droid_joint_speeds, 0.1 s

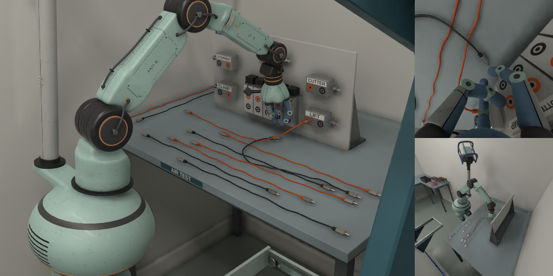R joints 6 34 83 2 47 -9, 582 -64 70, 13 0 -99, 99 3 13, 25, tips 0 28 101, 15 8 146, -14 8 146. Torso joints 249. Base. Camera -644 -1115 778, 59 68 -43, 74 -67 -4

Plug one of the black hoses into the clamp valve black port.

[0.00, -0.07, 0.03, 0.00, 0.04, 0.00, 0.82, 0.000, 0.000, 0.000, 0.000, 0.000, 0.000, 0.000, 0.000, 0.000, 0.000, 0.000, 0.000, 0.00]
